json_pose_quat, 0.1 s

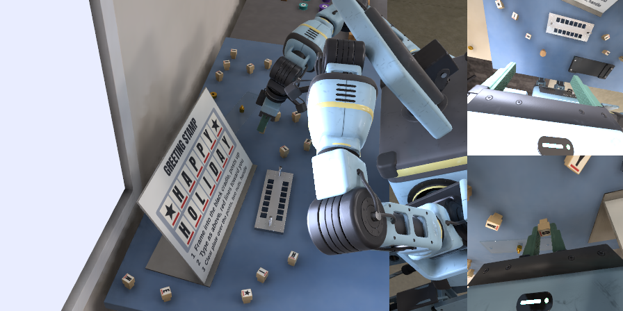R 518 -192 54, 26 -1 -97, 5 100 0, 21. L 332 153 329, 0 0 -100, 0 -100 0, 110. Base. Camera 357 955 1033, 15 -70 -69, -97 -23 2
{"right": {"position": [0.518, -0.192, 0.054], "rotation": [0.130, 0.024, 0.991, -0.001], "gripper": 0.021}, "left": {"position": [0.332, 0.153, 0.329], "rotation": [0.000, 1.000, 0.000, 0.000], "gripper": 0.110}, "base": [0.000, 0.000, 0.000]}

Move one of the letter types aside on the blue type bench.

{"right": {"position": [0.467, -0.198, 0.056], "rotation": [0.125, 0.025, 0.992, -0.002], "gripper": 0.009}, "left": {"position": [0.332, 0.154, 0.329]}}
